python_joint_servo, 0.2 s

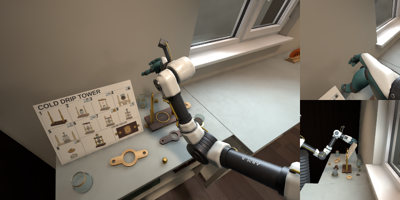R joints 54 13 100 -14 -88 86, 655 -378 331, 82 16 -55, 20 -98 0, 70, tips 15 4 125, 24 89 125, 6 89 125, -10 40 66, -21 39 60. Torso joints 260. Base. Camera 321 66 662, 42 -58 -69, -81 -59 1
arm.servo_j([0.941, 0.232, 1.740, -0.252, -1.537, 1.509])
arm.gripper.move(0.070)
arm.move_thumb(0.015, 0.004, 0.125)
arm.move_index(0.024, 0.089, 0.125)
arm.move_middle(0.006, 0.089, 0.125)
arm.move_ring(-0.010, 0.040, 0.066)
arm.move_little(-0.021, 0.039, 0.060)
torso.move(0.260)
base.move(0.000, 0.000, 0.000)

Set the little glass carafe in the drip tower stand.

arm.servo_j([0.941, 0.231, 1.737, -0.252, -1.534, 1.510])
arm.move_thumb(0.015, 0.005, 0.125)
arm.move_index(0.024, 0.090, 0.125)
arm.move_little(-0.021, 0.040, 0.059)
base.move(-0.036, -0.025, 0.109)
